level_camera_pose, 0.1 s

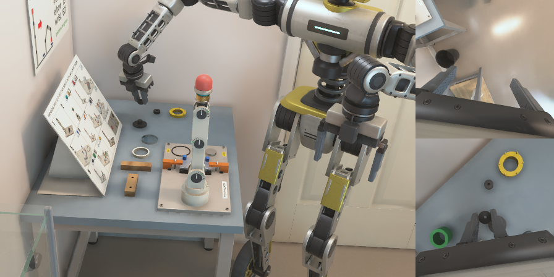R -177 849 1667, 15 93 33, 89 1 -45, 25. L 335 583 905, 0 100 0, 84 0 -55, 110. Base. Camera 936, 4 51 86, 100 -8 0
R456712667515593533589501455025 L584646476500600500584500445110 B500500500

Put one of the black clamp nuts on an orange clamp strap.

R461712654519594529582501443012
